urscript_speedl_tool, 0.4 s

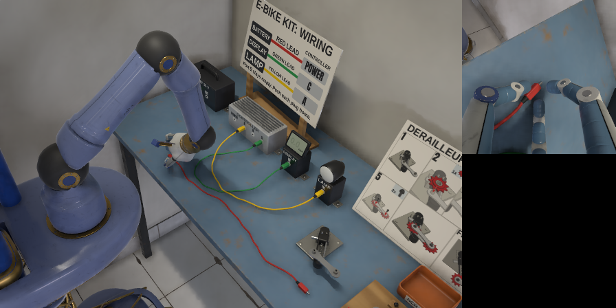R -180 1016 1088, -44 74 52, 46 -31 83, 26, tips 0 -21 146, 18 10 146, -18 11 146. Base. Camera 1882, 1 68 73, 100 -1 0

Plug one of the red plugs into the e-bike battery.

speedl(in_tool([-0.015, -0.007, 0.018, 0.00, 0.00, 0.00]), a=5)
rq_move(219)
set_thumb([0.000, 0.007, 0.001])
set_index([-0.005, -0.003, 0.001])
set_middle([0.005, -0.004, 0.001])
set_base([0.000, 0.000, 0.000])
